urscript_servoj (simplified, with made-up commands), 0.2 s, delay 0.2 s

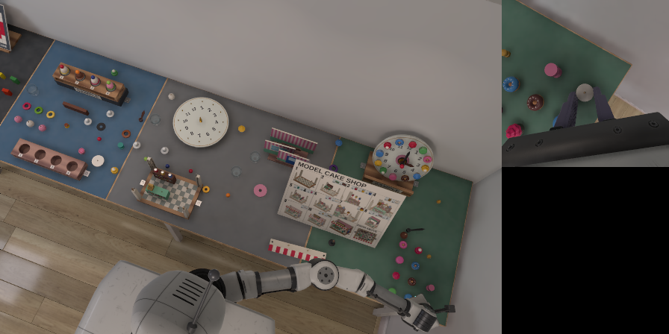R joints 53 86 104 44 -73 -62 119, 496 -736 22, 33 -33 -88, -71 -71 0, 28. Torso joints 646. Base. Camera 186 -117 1643, 34 9 -94, 35 -94 3
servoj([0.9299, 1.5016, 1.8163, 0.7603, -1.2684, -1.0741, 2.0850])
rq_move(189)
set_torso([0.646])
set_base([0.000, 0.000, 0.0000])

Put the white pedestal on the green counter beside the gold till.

servoj([0.9090, 1.5330, 1.7993, 0.8008, -1.2696, -1.1109, 2.0727])
rq_move(204)
